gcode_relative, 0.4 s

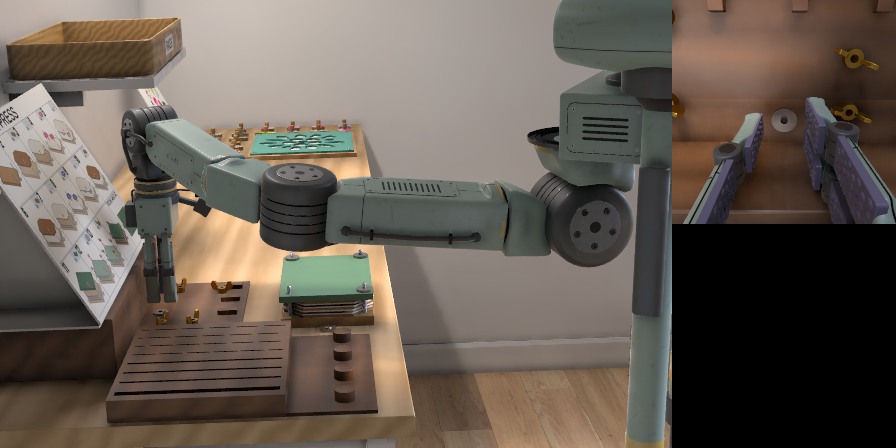R 859 42 45, 0 0 -100, -46 89 0, 33. Base. Camera -134 1379 587, 44 -86 -27, -89 -45 -3

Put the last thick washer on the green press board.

G91 G1 X0.3 Y-0.1 Z-20.5
